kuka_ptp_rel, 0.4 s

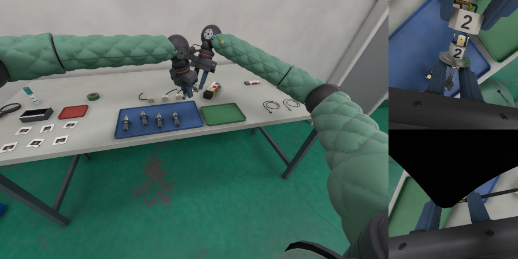R joints 76 43 -63 90 -75 102 104, 817 -222 145, -25 36 -90, 82 57 0, 34. L joints 100 16 -97 95 93 -72 24, 778 -166 129, 14 -19 -97, -82 -57 -1, 19. Torso joints 537. Camera 146 -25 502, 71 -19 -68, -26 -97 0

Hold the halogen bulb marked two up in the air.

R: PTP_REL {A1 0.00, A2 -0.13, A3 0.02, A4 0.51, A5 0.08, A6 -0.14, A7 0.62}
R: GRIP(24.5)
L: PTP_REL {A1 0.01, A2 0.08, A3 0.01, A4 0.10, A5 -0.01, A6 -0.02, A7 0.03}
L: GRIP(0.0)
